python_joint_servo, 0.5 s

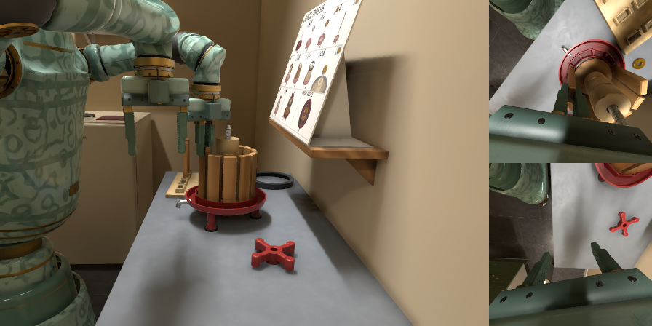R joints 124 53 -98 131 -117 116 -70, 394 -227 230, 4 -12 -99, 95 30 0, 76. L joints 116 4 -101 87 134 -97 52, 476 -40 186, 0 -1 -100, 85 53 -1, 11. Torso joints 244. Base. Camera 485 -851 362, 10 96 -24, 99 -10 4
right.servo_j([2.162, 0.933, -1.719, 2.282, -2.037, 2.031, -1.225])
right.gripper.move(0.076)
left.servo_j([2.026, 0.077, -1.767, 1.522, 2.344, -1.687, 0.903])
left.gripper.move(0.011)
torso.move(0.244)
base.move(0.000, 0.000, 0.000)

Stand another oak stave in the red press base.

left.servo_j([2.001, 0.076, -1.776, 1.525, 2.310, -1.668, 0.901])
left.gripper.move(0.000)
